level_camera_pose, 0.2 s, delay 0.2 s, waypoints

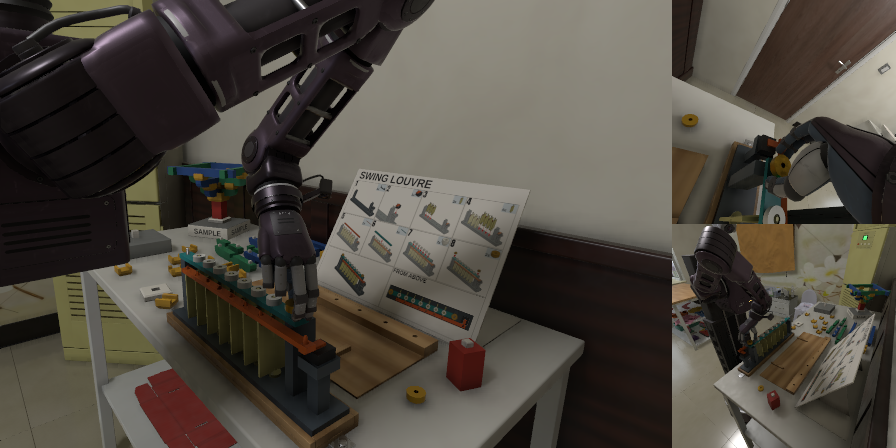R -43 215 468, 0 100 0, 33 0 -94, 30, tips 13 18 104, 20 61 106, 6 60 106, -8 33 54, -18 33 48. Base. Camera 1143, 1 23 97, 100 -2 0
R489554367500600500533500406030t500500500i500500500m500500500r500500500l500500500 B500500500

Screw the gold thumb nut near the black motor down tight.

R489554367499600500527500404007t499508500i500489499m500495499r500501502l500500503
